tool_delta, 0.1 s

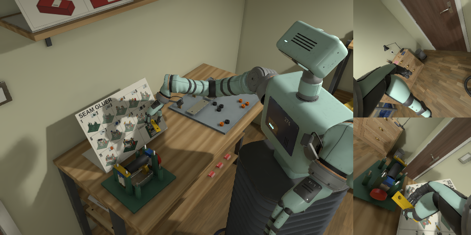R -101 791 978, 0 100 1, -88 0 -47, 15, tips 11 24 105, 17 51 105, 3 51 105. L 221 517 328, 0 100 0, 84 0 55, 81, tips 13 10 103, 18 -89 104, 3 -90 105. Base. Camera 992, 0 61 79, 100 0 0

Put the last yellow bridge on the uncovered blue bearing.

R536529501500501482485t502519494i500488495m500493497 L500500500500500500500 B500500500
